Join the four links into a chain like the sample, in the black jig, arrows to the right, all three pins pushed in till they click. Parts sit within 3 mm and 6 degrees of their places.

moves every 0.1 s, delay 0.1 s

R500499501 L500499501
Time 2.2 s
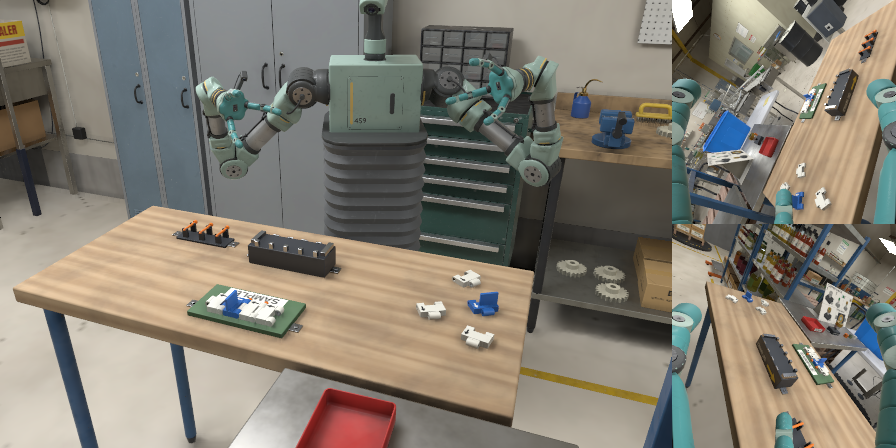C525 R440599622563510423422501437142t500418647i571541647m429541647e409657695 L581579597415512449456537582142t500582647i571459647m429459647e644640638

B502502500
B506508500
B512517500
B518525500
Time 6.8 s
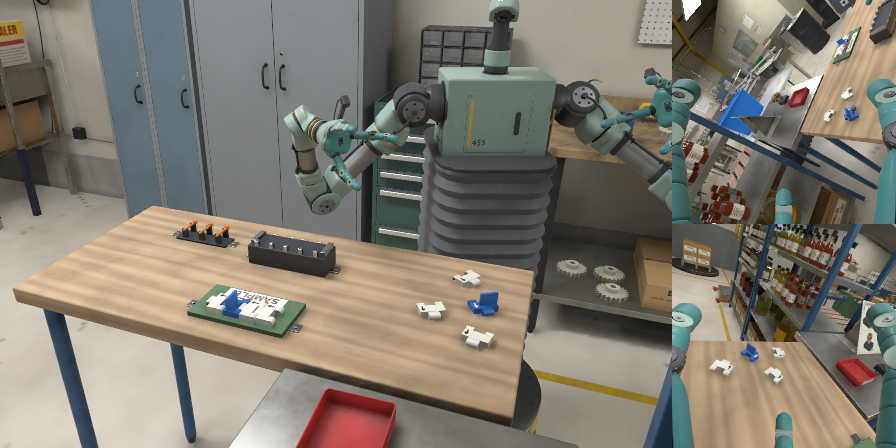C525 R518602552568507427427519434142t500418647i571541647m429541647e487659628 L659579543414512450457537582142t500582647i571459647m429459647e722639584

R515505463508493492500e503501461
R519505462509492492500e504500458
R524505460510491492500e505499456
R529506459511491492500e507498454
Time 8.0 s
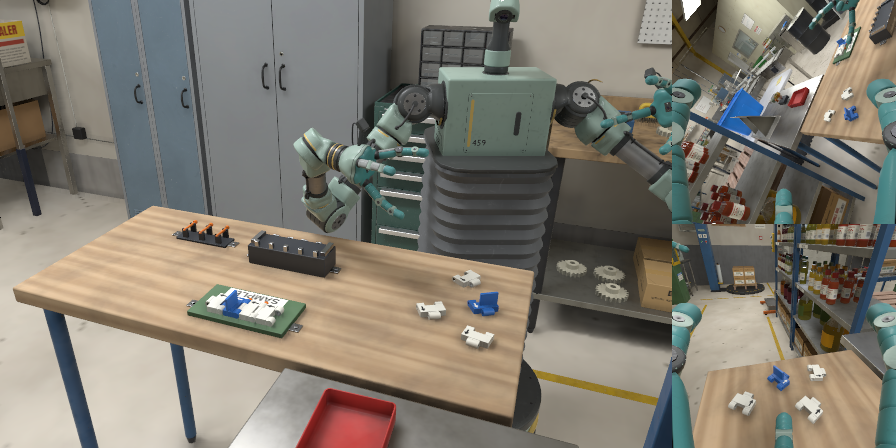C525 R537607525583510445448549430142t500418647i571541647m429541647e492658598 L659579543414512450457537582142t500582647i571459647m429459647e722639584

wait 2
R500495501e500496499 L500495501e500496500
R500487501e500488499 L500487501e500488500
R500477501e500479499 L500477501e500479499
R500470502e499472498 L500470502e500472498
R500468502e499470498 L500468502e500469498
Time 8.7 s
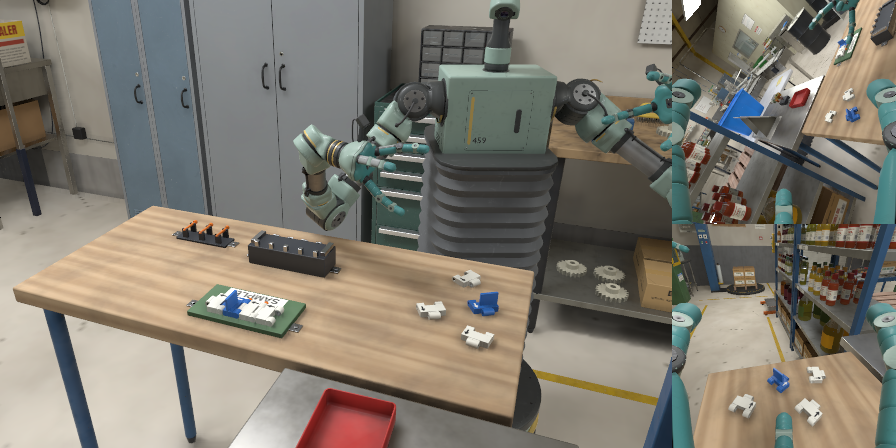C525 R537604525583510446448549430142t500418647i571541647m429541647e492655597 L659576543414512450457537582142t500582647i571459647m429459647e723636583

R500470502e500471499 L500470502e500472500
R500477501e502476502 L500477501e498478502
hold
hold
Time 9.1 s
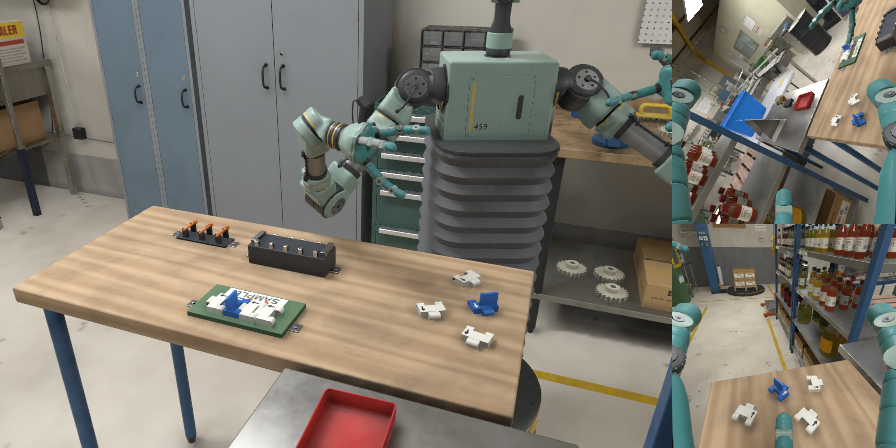C525 R536594525583510446448548430142t500418647i571541647m429541647e492645597 L659566543414512450457537582142t500582647i571459647m429459647e723626583

hold
hold
hold
L500498502
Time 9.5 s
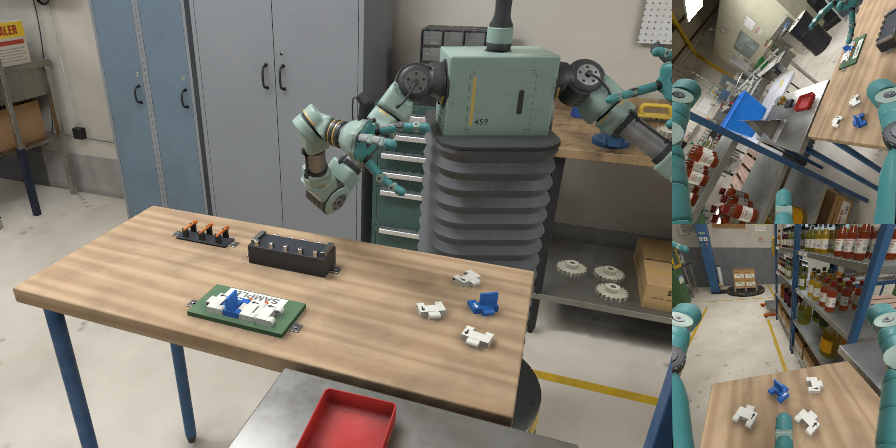C525 R536593525583510445448549430142t500418647i571541647m429541647e492644598 L659565543414512450457537582142t500582647i571459647m429459647e722626584

hold
hold
R502499500501499500500
R505500497502499499500
R508501493503498499500
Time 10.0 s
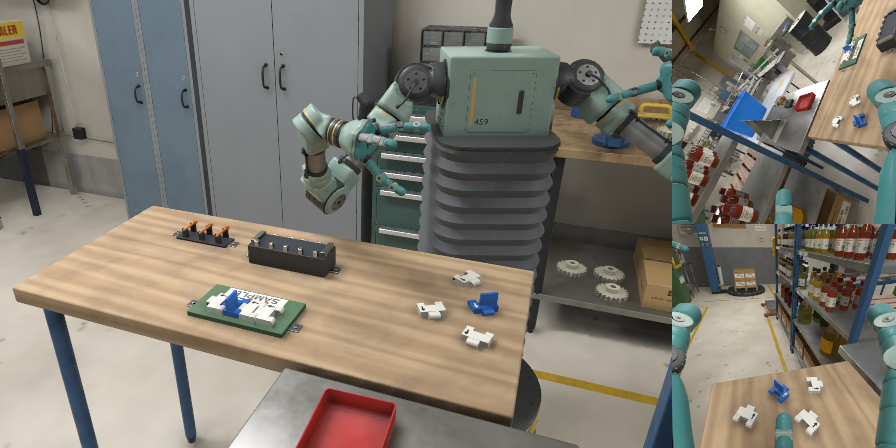C525 R537593525583510446448549430142t500418647i571541647m429541647e492644598 L659565543414512450457537582142t500582647i571459647m429459647e722626584

R512503490504497498500
R517504486506496498500
R522505483508495498500e508497477
R526506481509494498500e510495473
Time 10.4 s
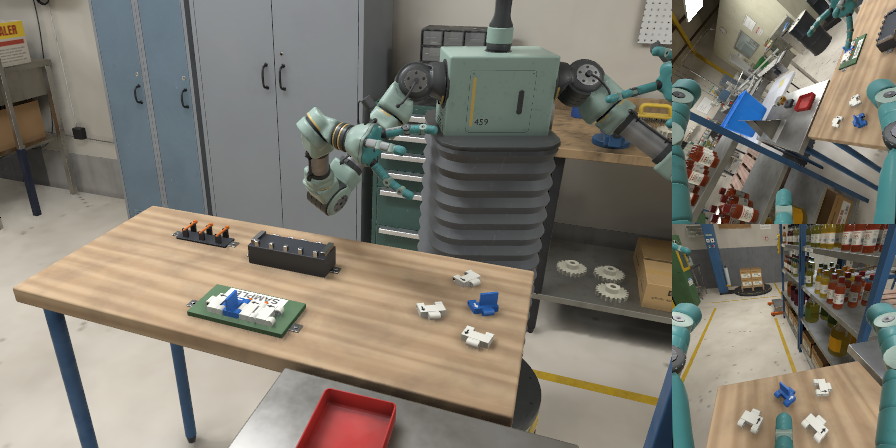C525 R541595521586512450452554431142t500418647i571541647m429541647e493643595 L659565543414512450457537582142t500582647i571459647m429459647e722625584

R531507479511493499500
R536508477512492499500
R541509476513491501500
R545511476514491502500
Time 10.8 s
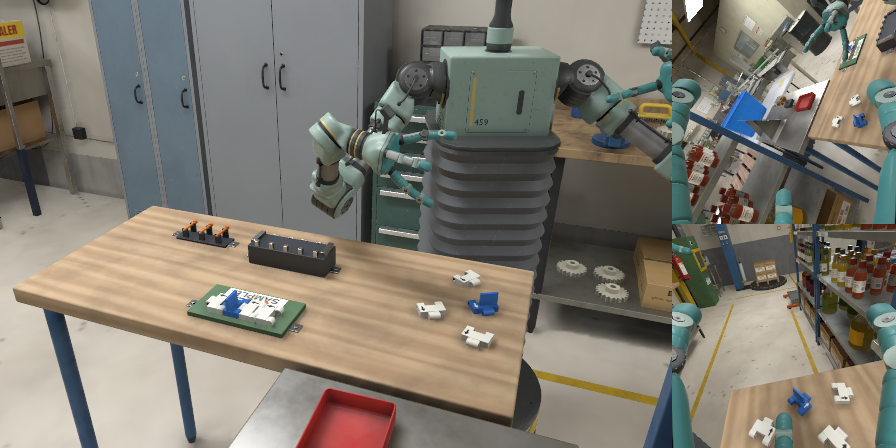C525 R552598514590517459458563434142t500418647i571541647m429541647e497641586 L659565543414512450457537582142t500582647i571459647m429459647e722625584

R549512477515491504500
R552514477516492506500
R554516479517492508500
R555518480517493511500
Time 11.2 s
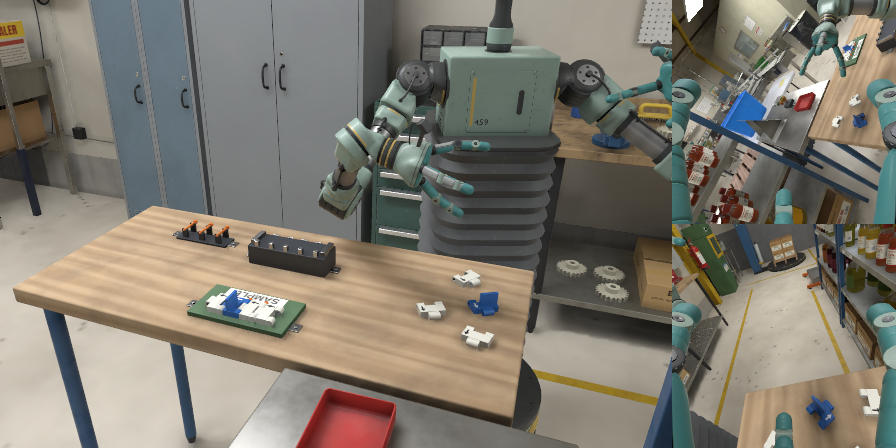C525 R569603507592527472461571442142t500418647i571541647m429541647e502637574 L659565543414512450457537582142t500582647i571459647m429459647e722625584

R554521482516493513500e518471460
R552523484516495516500e517467461
R548525486515496519500e517464462
R543527487514498521500e519463463
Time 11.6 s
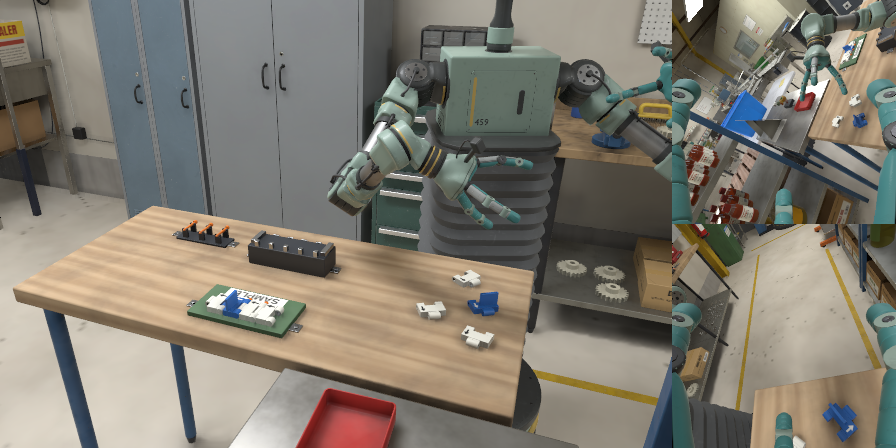C525 R587611502588546486454575452142t500418647i571541647m429541647e508628561 L659565543414512450457537582142t500582647i571459647m429459647e722625584

R536529487512500523500e520461465
R529529486511502525500e520459468
R520529485509504526500e519457471
R511528484507506527500e519456473
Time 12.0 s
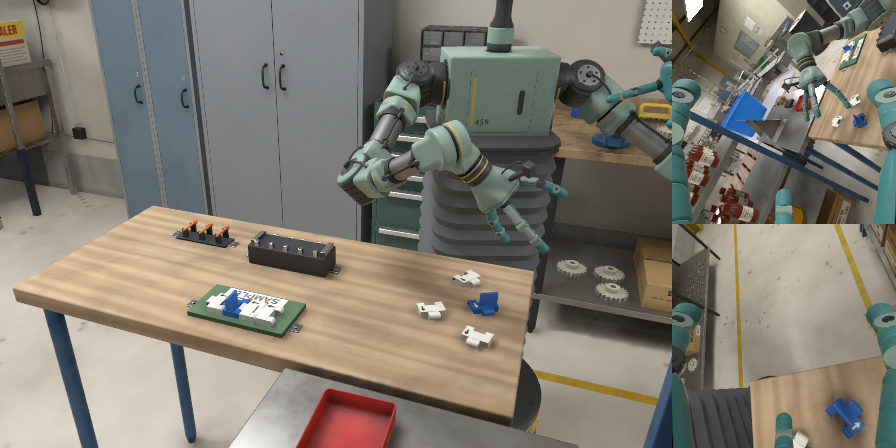C525 R599621498572569494435565462142t500418647i571541647m429541647e515616550 L659565543414512450457537582142t500582647i571459647m429459647e722625584

R501526483504508528500e518457477
R493523481502509528500e518458480
R485518479500511527500e518458482
R478514477499512526500e516457485
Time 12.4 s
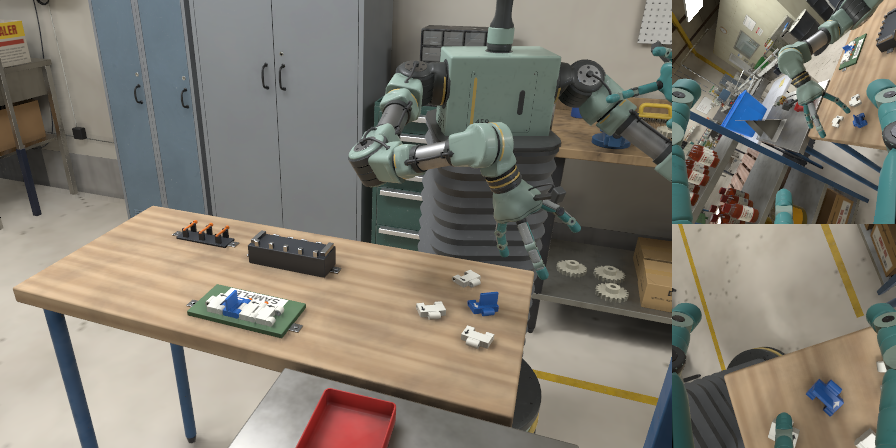C525 R600631492547588493415543470142t500418647i571541647m429541647e521602542 L659565543414512450457537582142t500582647i571459647m429459647e722625584

R472509476497513525500e515458487
R468503475496513524500e516461489
R466498475495512523500e514465493
R465494477494512521500e515468493
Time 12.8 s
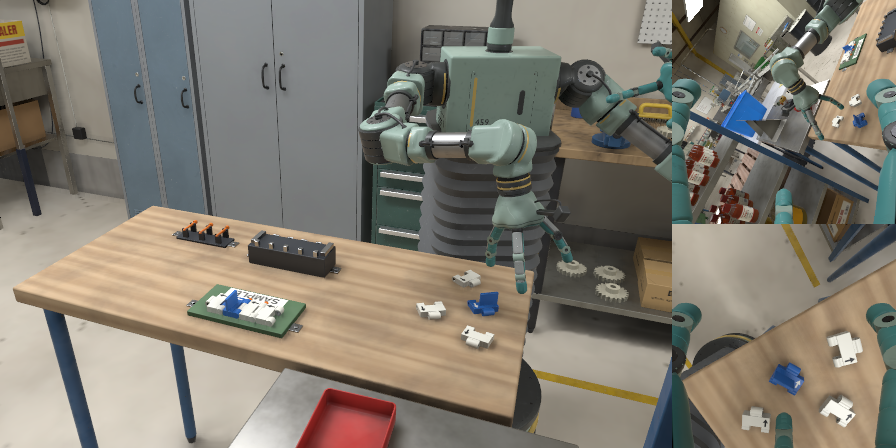C525 R591635483519597485403516483142t500418647i571541647m429541647e525588538 L659565543414512450457537582142t500582647i571459647m429459647e722625584

R466491479493511519500e512471495
R467488481493511517500e511473497
R470488484494509514500e509478498
R474488486495508512500e509483499
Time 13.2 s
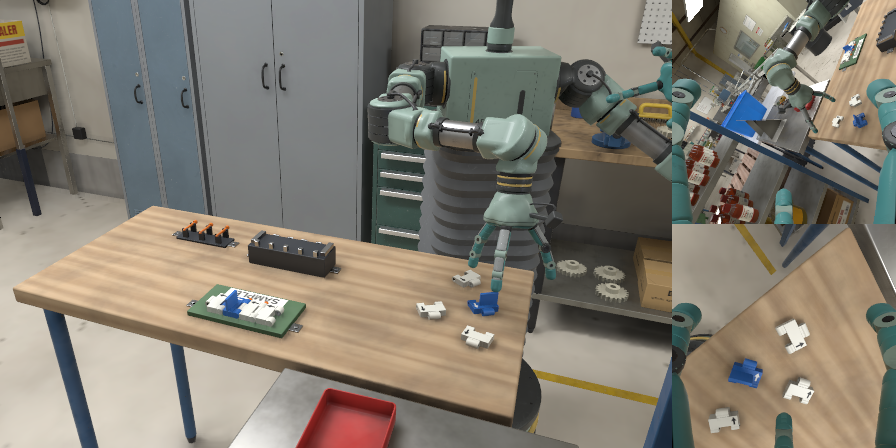C525 R579632474496597476400494495142t500418647i571541647m429541647e529578536 L659565543414512450457537582142t500582647i571459647m429459647e722625584

R478488489495507509500e507486499
R483491493496505507500
R489493496
hold
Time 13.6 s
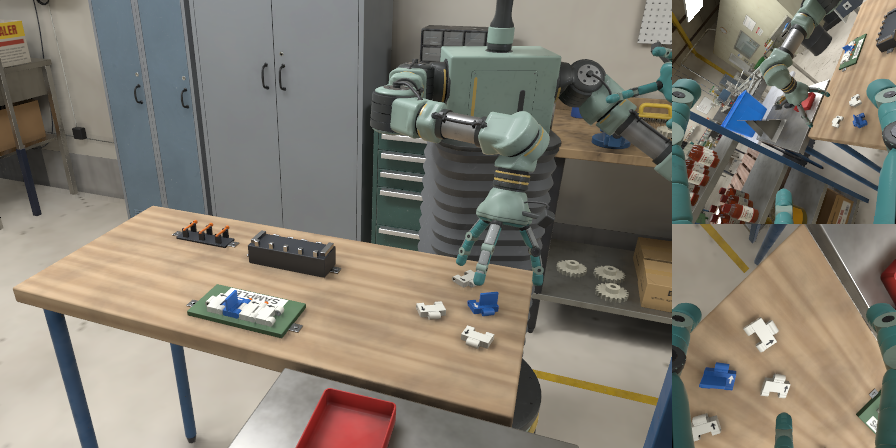C525 R572629470484594471401484503142t500418647i571541647m429541647e530572536 L659565543414511450457537582142t500582647i571459647m429459647e722626584

hold
R498499501
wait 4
R498498503
hold
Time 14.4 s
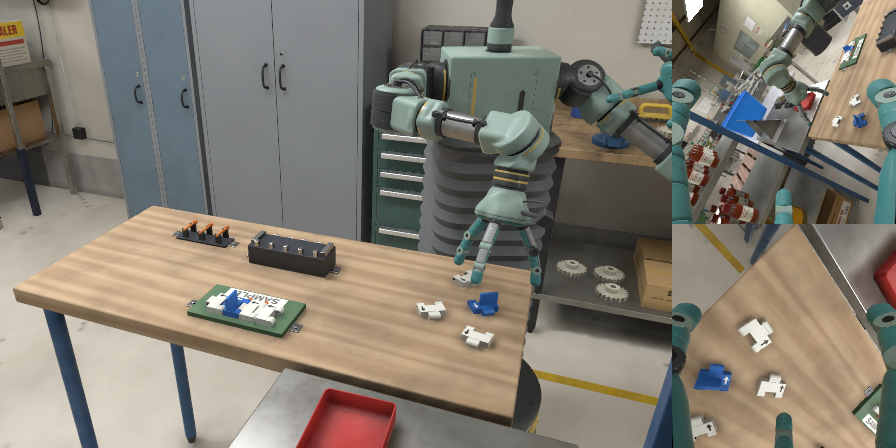C525 R572629469483594471401483503142t500418647i571541647m429541647e531572536 L659565543414512450457537582142t500582647i571459647m429459647e722625584

R497497503
hold
R498498502
hold
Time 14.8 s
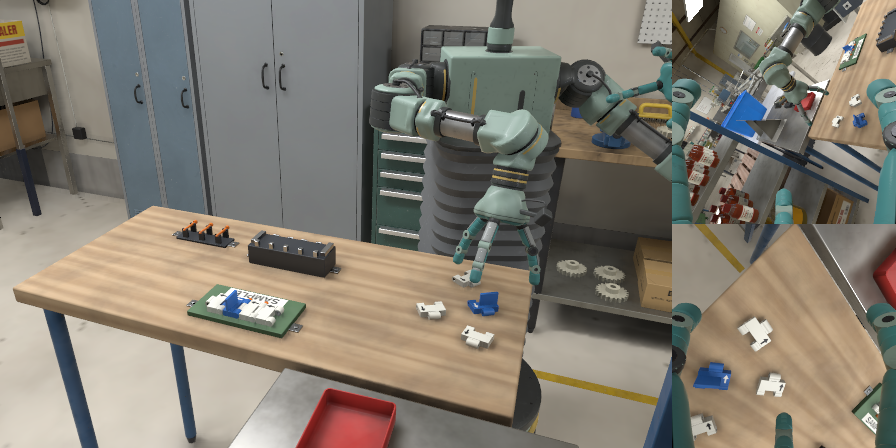C525 R571628470483594471401483503142t500418647i571541647m429541647e530571536 L659565543414512450457537582142t500582647i571459647m429459647e722625584

hold
R498506501t500506500i495497500m505497500
R497516501t500512500i490494500m510494500
R495532500t500511500i490494500m510494500
R493546499t500509499i491495499m509495499
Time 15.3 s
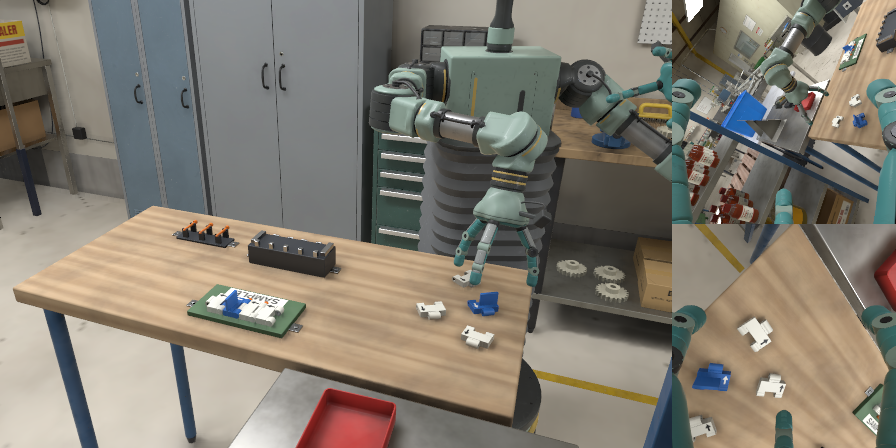C525 R571630470483594471401483503135t500424647i565538647m435538647e530572536 L659565543414512450457537582142t500582647i571459647m429459647e722625584

R492557499t500506500i491495500m509495500
R492562499500501500500t500505500i490495500m510495500
R494557500t500506500i490494500m510494500
R495546500t500507500i490494500m510494500
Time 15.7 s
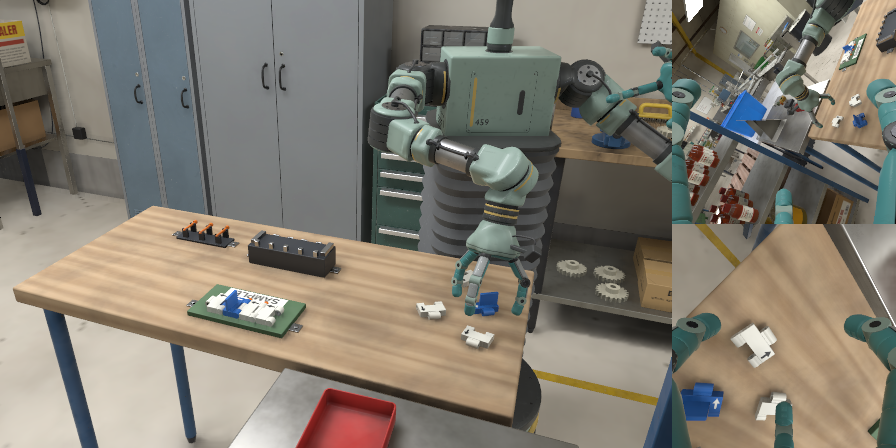C525 R569647469483594471402483504110t500435647i554531647m446531647e530583536 L659565543414512450457537582142t500582647i571459647m429459647e722625584

R497531501t500508500i490494500m510494500
R498519501t500508500i496498500m504498500
R499509502t500508500i496498500m504498500
Rt500508500
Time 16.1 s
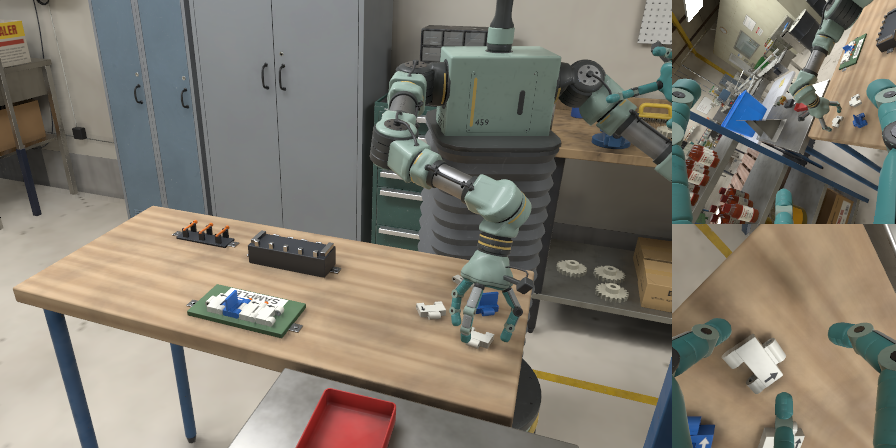C525 R568660469482594471402483504087t500444647i543525647m457525647e531591537 L659565543414512450457537582142t500582647i571459647m429459647e722625584

Rt500501500i494496499m506496499
Rt500512499i480488496m520488496
Rt500504500i496497500m504497500
Rt500502500i505503501m495503501
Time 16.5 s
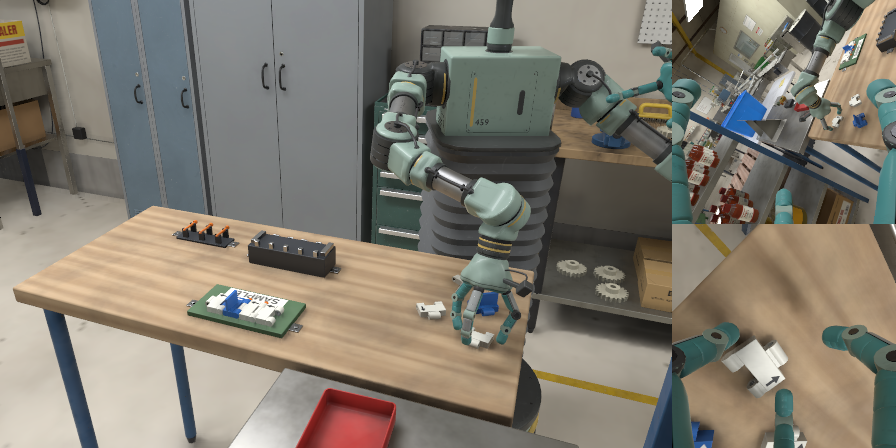C525 R568661469483594471402483504070t500451647i535520646m465520646e531592537 L659565543414512450457537582142t500582647i571459647m429459647e722625584

hold
Rm492505500
Ri503502500m497502500
hold
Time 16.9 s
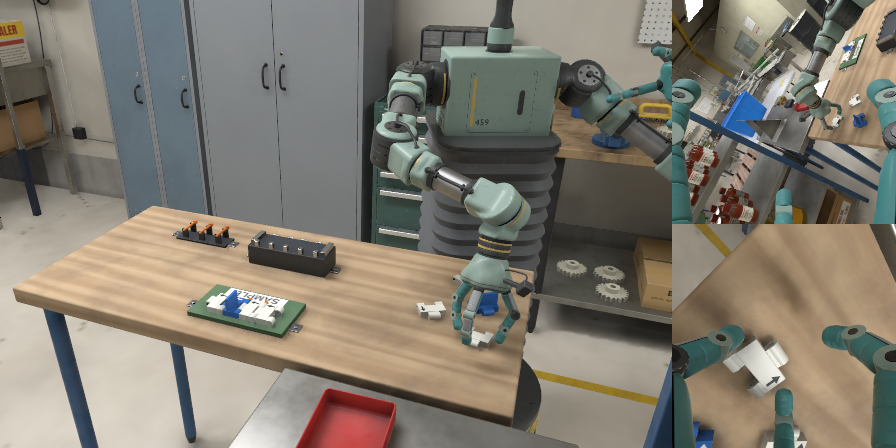C525 R568661469483594471402483504076t500453647i540523647m460523646e531592537 L659565543414512450457537582142t500582647i571459647m429459647e722625584

hold
R499499502t500501500i499499500m501499500
R499500503t500505499i494497499m506497499
R499503503t500503500i497498500m503498500
R499506503t500504500i496498500m504498500
R499505502t500508499i491495498m509495498
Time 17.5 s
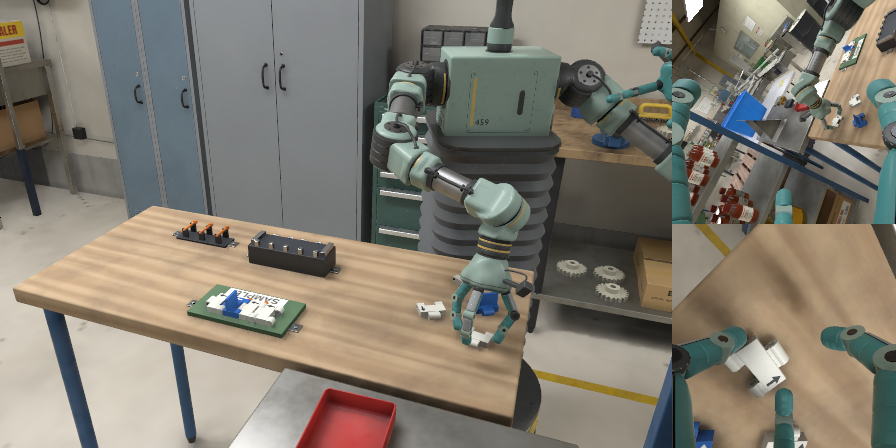C525 R568662469483594471402483504070t500457646i537521646m463522646e531592537 L659565543414512450457537582142t500582647i571459647m429459647e722625584

R499503502t500502500i497499500m502499500
Ri501501500
Rt500498501i504502501m497501501
Rt500503500i496497500m504497500
